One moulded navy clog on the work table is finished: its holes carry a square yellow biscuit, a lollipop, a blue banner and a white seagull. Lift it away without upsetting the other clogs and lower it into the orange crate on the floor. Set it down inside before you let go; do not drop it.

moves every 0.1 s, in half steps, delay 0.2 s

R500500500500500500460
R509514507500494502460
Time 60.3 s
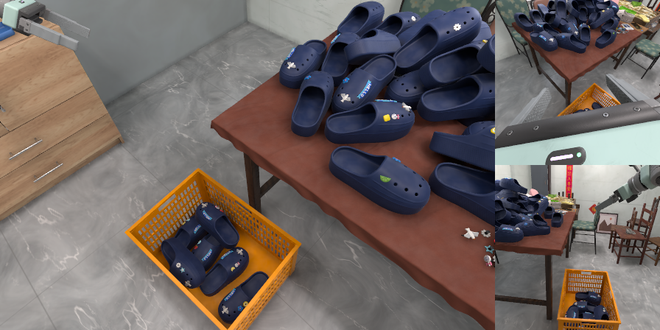C553 R387605433583556500519473406110e309585385

R527534514500486504460e550534484
R541554518497478508500e583550473
R547564518499474510500e608554459
R543568514499470512460e629552449
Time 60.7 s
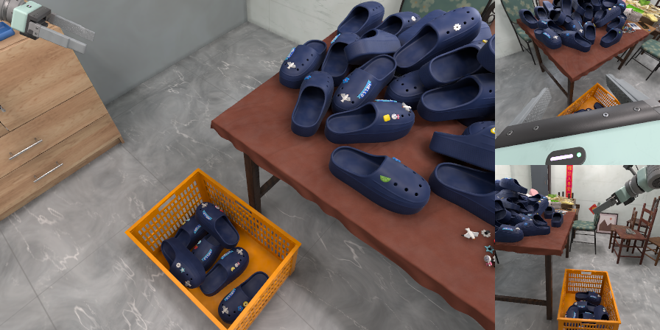C553 R391610435582558506526473407108e314588384

R540572503497470514460e642550440
R533574495497468514460
R526576480497470516464
R523578468494470518500
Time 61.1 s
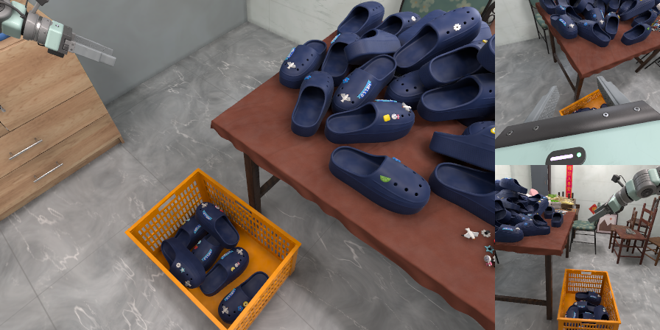C553 R400624437574564520546474415071e338599375

R516576457496468518500
R509574447496470518500
R503566440496472518500
R497556442496476518500
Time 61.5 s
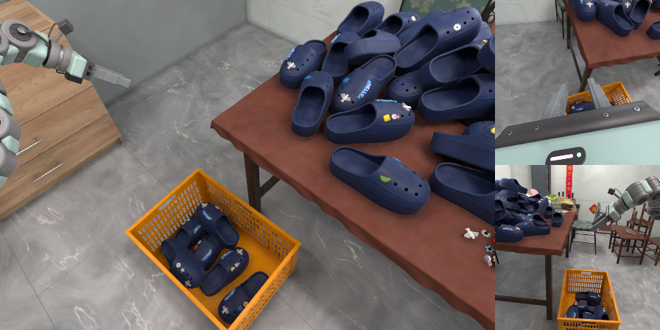C553 R404642428559573534568478430040e369609353

R499544448497480514500
R498532460499486510500
R498520476499492508500e523504462
R499510488
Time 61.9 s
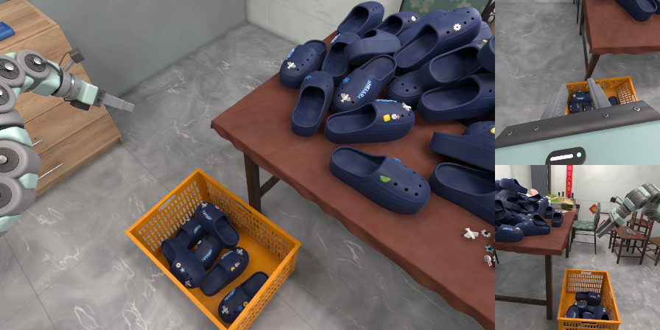C553 R403651418548578540578482441040e378614341

hold
hold
hold
B502502497
B507506493
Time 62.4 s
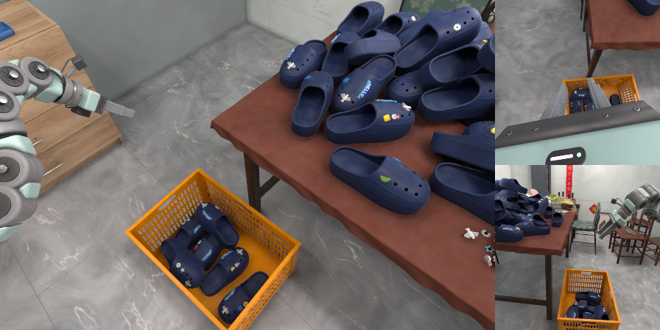C553 R403653415545580541580484442040e381614336

B512511488
B517515483
B521519477
B525523473
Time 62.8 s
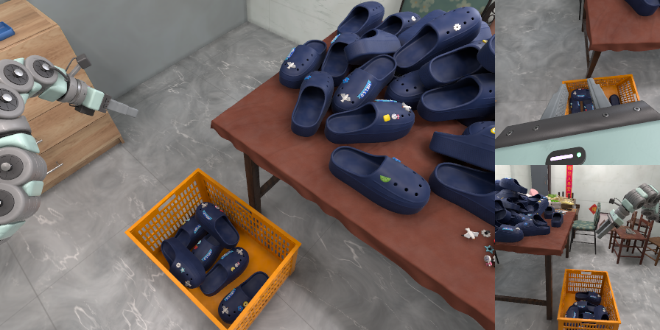C553 R406653417545580540579484441040e383614338

B530526469
B534529464
B538533460
B541536457
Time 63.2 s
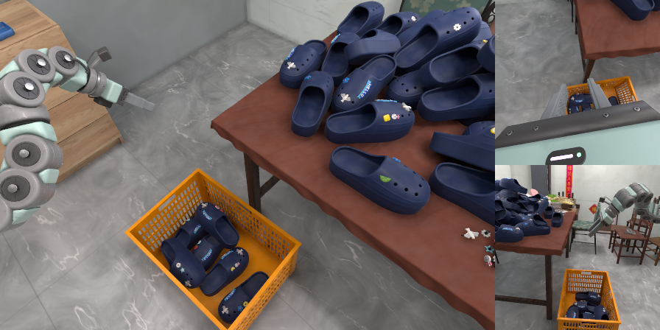C553 R421653424549580535573485434040e392614349

B545538454
R502500500 B547540451
B550541449
B552543447
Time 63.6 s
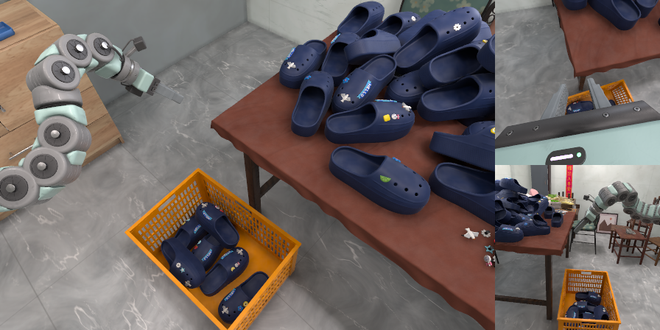C553 R440653431553580529565485425040e401614358

B553544445
B554545444
B555546443
B555546443
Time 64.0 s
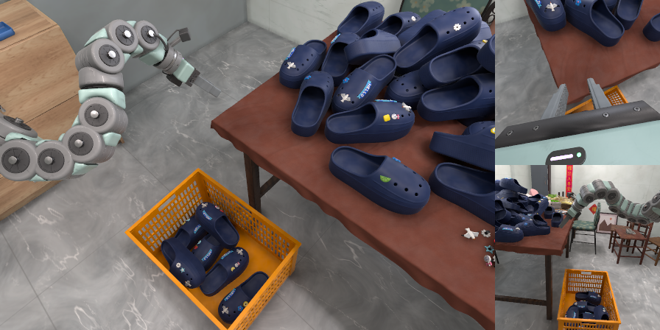C553 R469653436557580520552485416040e418614371

B554545444
B553545445
B553544446
B551543447
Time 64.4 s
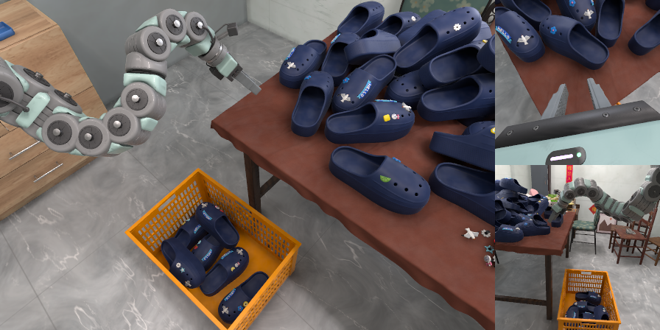C553 R503653436560580509534485407040e443614383

B549541450
B546539452
B543536455
B539534459
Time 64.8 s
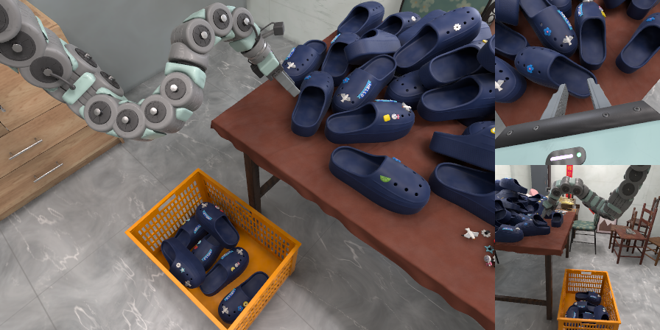C553 R531653431560580499519485403040e463614389

B536531463
B532528466
B528524470
B523520475
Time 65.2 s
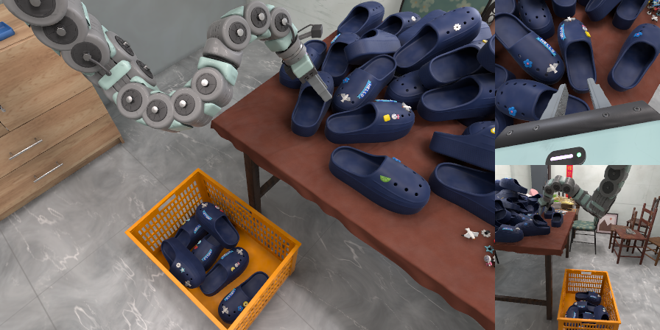C553 R550653425560580492508485402040e475614390

B519517480
B514513485
B509509490
B504504495
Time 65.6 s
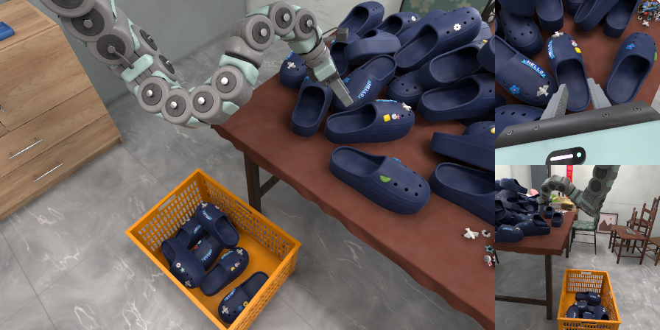C553 R563653419559580487499485401040e486614391

hold
hold
hold
hold
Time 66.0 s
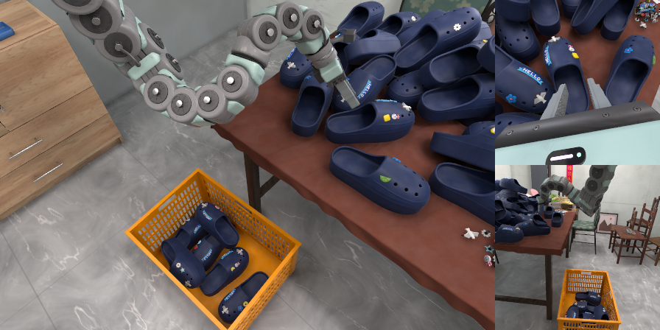C553 R565653418559580486498484401040e487614391

hold
R517520491502498504500
R536540481501498510500
R548550476503496512500e525526514
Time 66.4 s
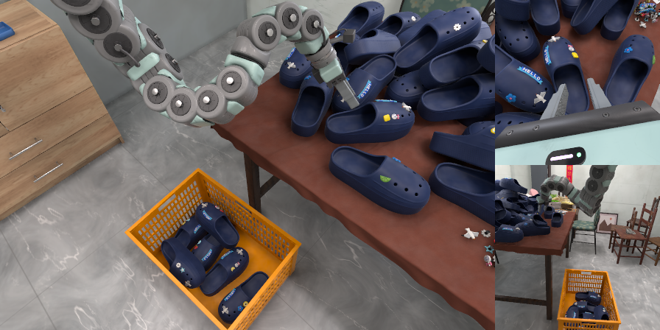C553 R566655417558581487499485401040e488615391

R550558476503496512500e526532522
R544564482501498508500
R537558487
R527550492500500500500
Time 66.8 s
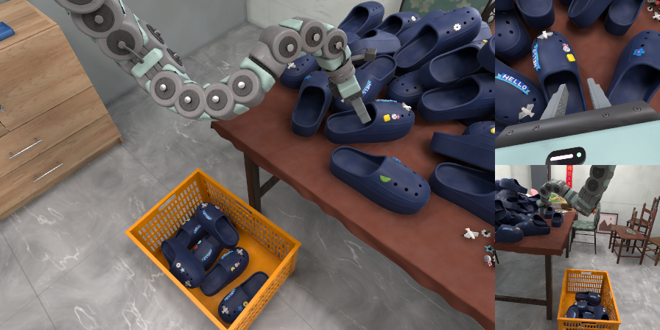C553 R576665413551585490502487401040e492619394

R522540496
R516534497
R514528499
R508518501
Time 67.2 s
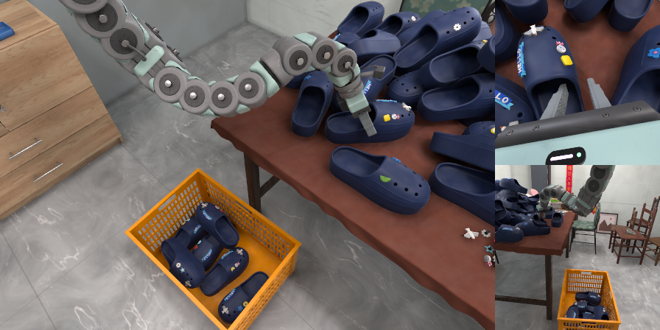C553 R581676411550586489502487401040e494623398

hold
hold
R498500498500500500460
hold
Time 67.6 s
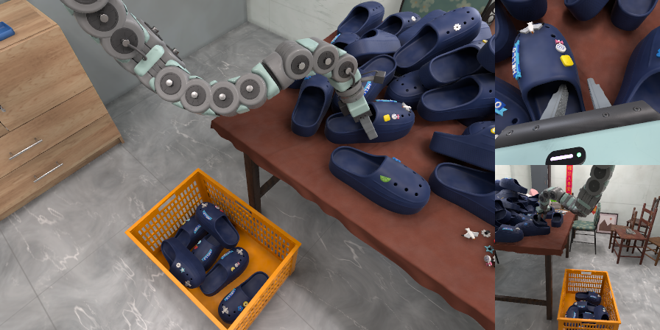C553 R582679411551586490502487401040e495625399

R500500500
hold
hold
hold
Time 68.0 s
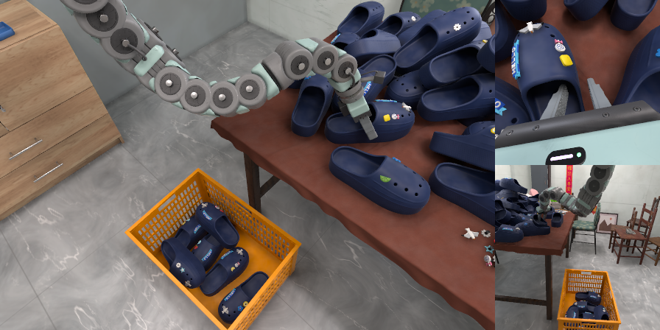C553 R582679411551586490502487401040e495625399

hold
hold
hold
hold
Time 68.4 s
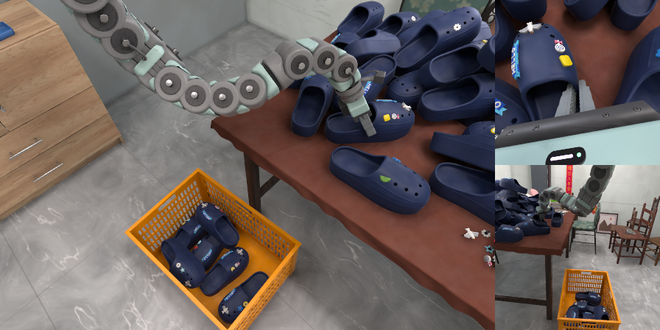C553 R582679411551586489502487401009e495625399

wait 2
R500474500
R500446500
R502426498
R500418500
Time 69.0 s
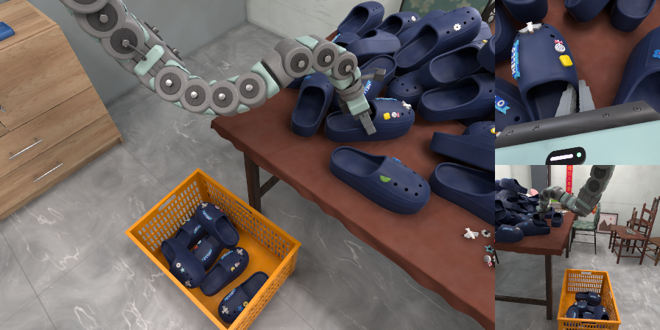C553 R582674411550586489502486401009e495623398

R492416501500500498500
R482418498
R470424499498500498500
R466430499498500496500
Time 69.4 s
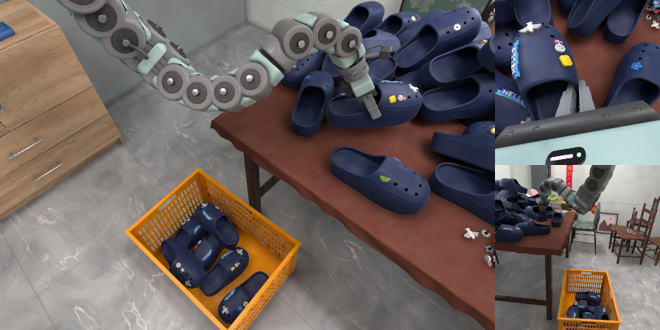C553 R581659411551585489502487401009e497616396

R468444499500500496500
R476460498
R488478499500500498500
hold
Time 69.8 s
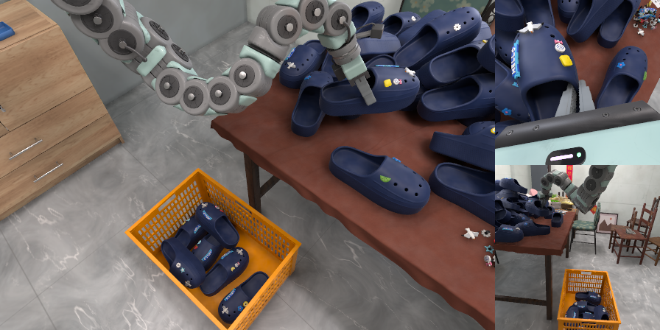C553 R573645411553584489502486401009e495609391

R500496502
hold
R500498496
R496498472500506500500
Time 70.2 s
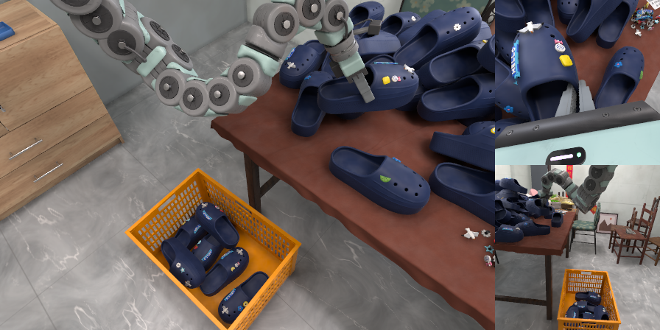C553 R573644411554584488501485401009e495608390

R491498441500512498500
R486498412498516498500
R481500394496518498500
R480498386496522498500
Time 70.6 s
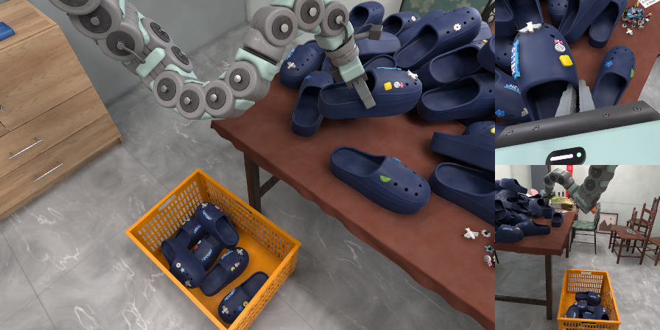C553 R571644400553583484494485401009e492608384

R478498384496522498500
R476500387498522498500e463490441
R472500389498524498500
R468498389496524500500e470500455
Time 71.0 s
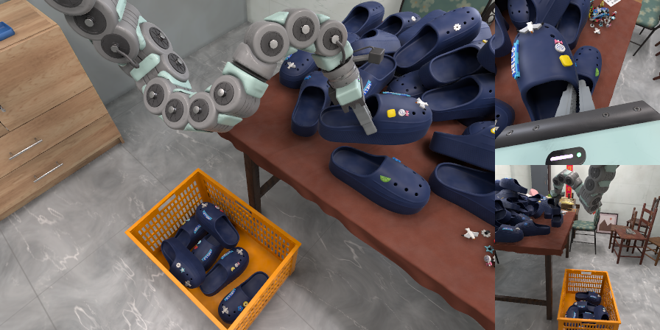C553 R567644378552582475481482403009e487608374

R463500390496524500500e473512462
R459500392496524500500e469510461
R455500392496524500500
R451500395498524500500
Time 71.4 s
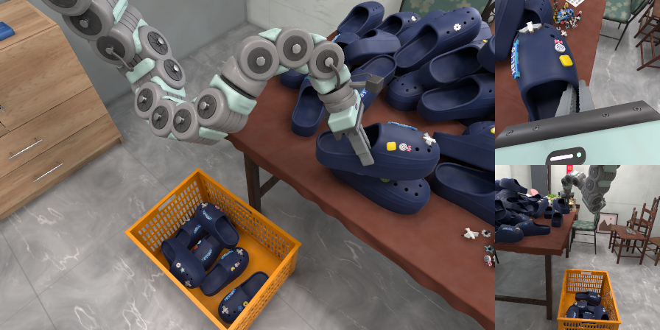C553 R558644352546581463462480410009e479608362

R447502399498526502500
R444516403498528502500e468510471
R442532411498530502500e474530482
R440556428500534502500e472542494
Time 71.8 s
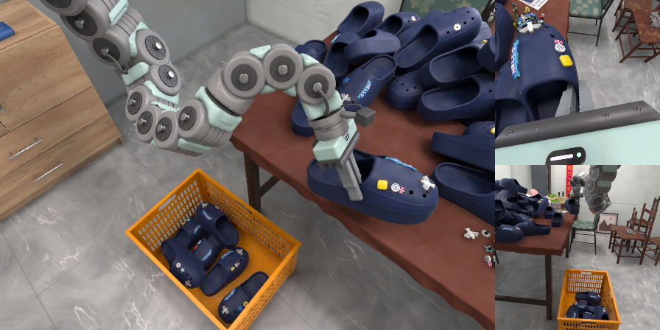C553 R548645330537580454446478419009e471608354

R442576447502536502500
R450592472502534502500
R459600492502530502500
R463604511502526500500
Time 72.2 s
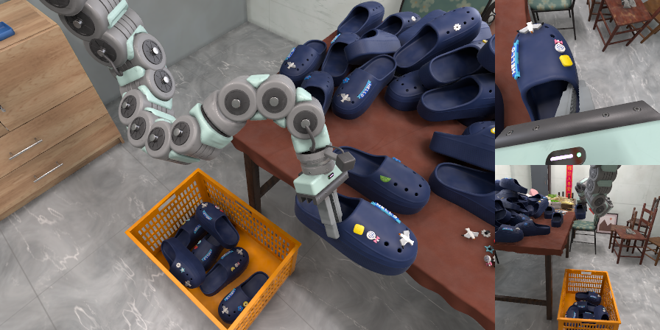C553 R535661317523582447427478435009e467618354

R462604517502524500500
R456602520504522502500
R454598526504518500500
R449596528502514500500
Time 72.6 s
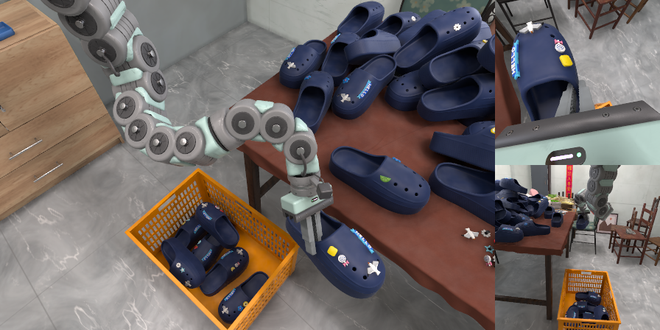C553 R528681319513582445418478448009e465627358

R441592529502512500500
R437586531502508500500
R433582532
R427578534
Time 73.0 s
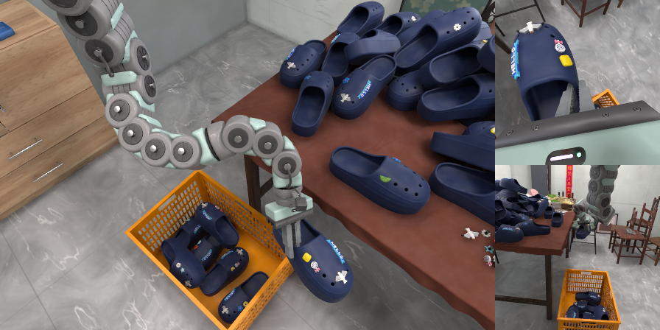C553 R515703326506583445413478457009e455641364

R427574536
R427574536
R427574536500498500500
R425574536
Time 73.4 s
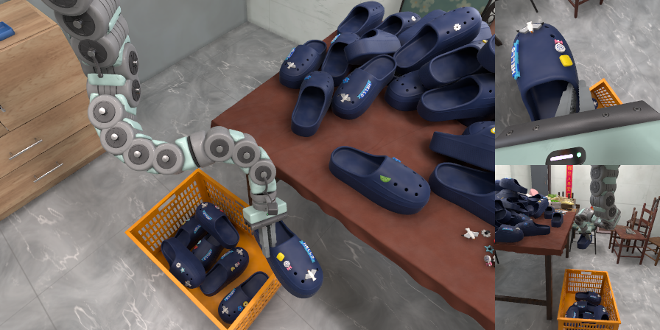C553 R501718332506583445413478457009e444648366

R424574538502498500500
R427574536
R425574536500498500500
R426574538
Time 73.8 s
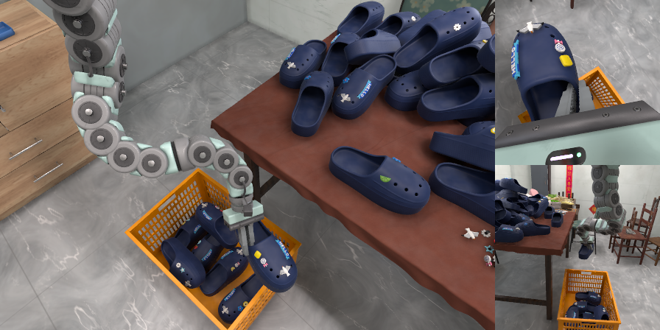C553 R485734340507583445413478456009e430656370

R425574536502498500500
R431574534502498500500
R433578532
R437586531
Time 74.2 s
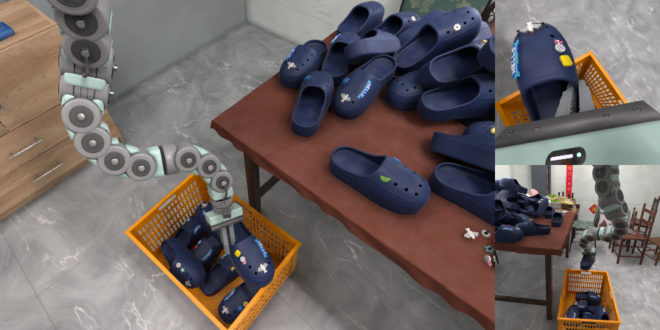C553 R469750347508583445414478454009e417663375

R447590528
R460594521
R468596517502498498500
R477588512
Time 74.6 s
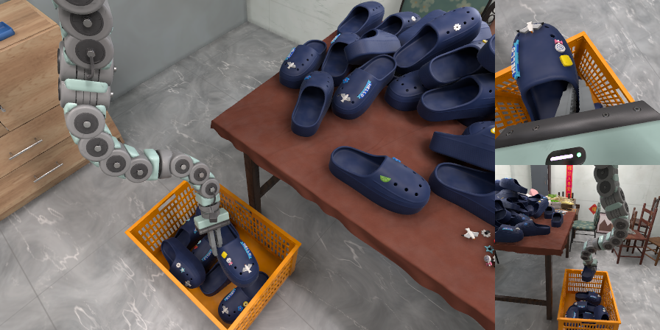C553 R456772353507583445414477454009e410675384

R487576509
R496558504500500500500
R500542504
R498522502
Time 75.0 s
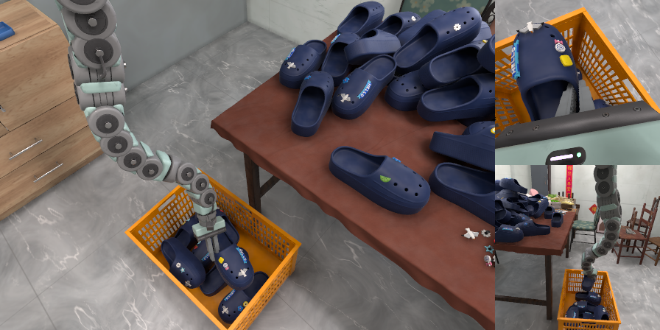C553 R452788355508583445414478453009e413681390

hold
R500498498
hold
hold
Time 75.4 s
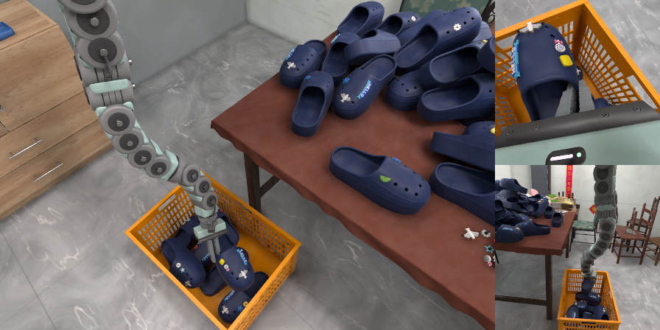C553 R452792355508583445414477453009e417683394

R500506500e496506502
R500516498e496518502
R500528500e496530500
R500540500e500540500
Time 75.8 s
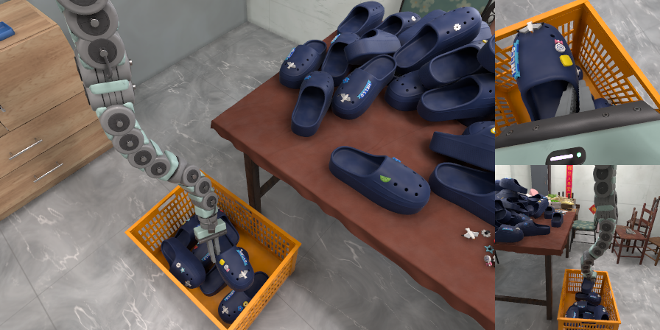C553 R452793355508583445414477453009e417684394

R500550500e506546505
R502552500e507546507
R502546502e502544502
R500540500e496542498
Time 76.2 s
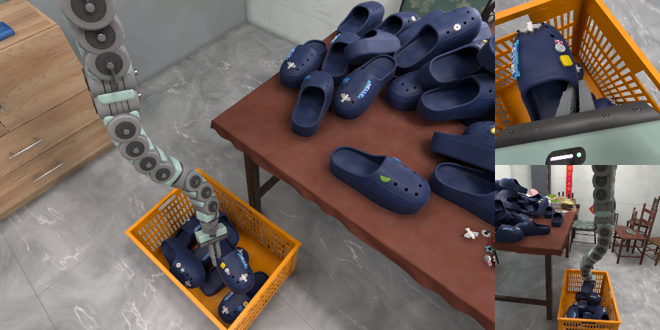C553 R452804355508583445415477453009e419695395

R498540498e494542497
R500542500e496542498
R502544502e500544500
R500544500e498542500
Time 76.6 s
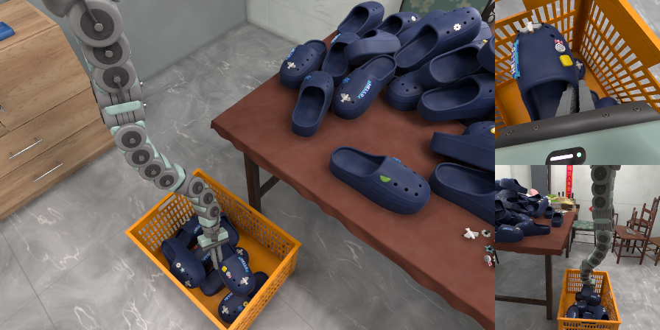C553 R452813355508583445414477453009e419704395

R500540500e496542498
R500540500e494540497
R500542500e496542500
R500542500e496542498
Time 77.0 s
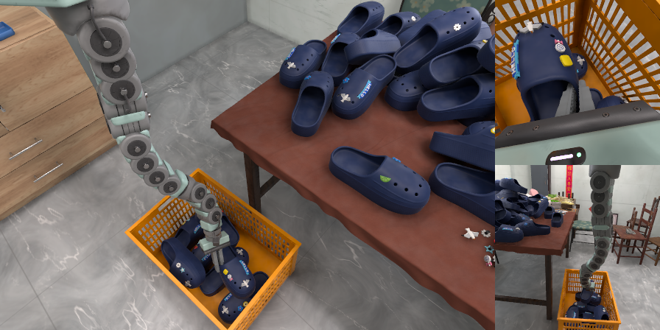C553 R452822355508583445414477453009e419711395

R500540500e494542497
R500532500e489540493
R500522500e487530493
Re492514495
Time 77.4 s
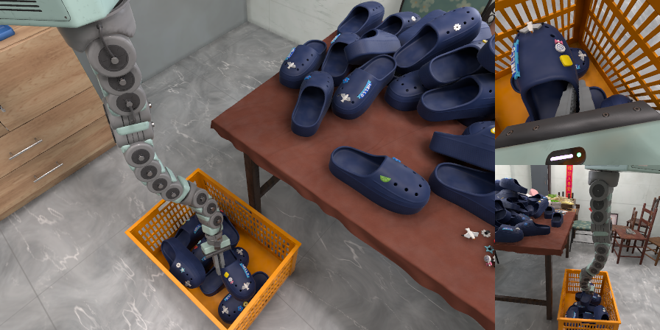C553 R452831355508583445414477453009e419720395

hold
hold
hold
hold
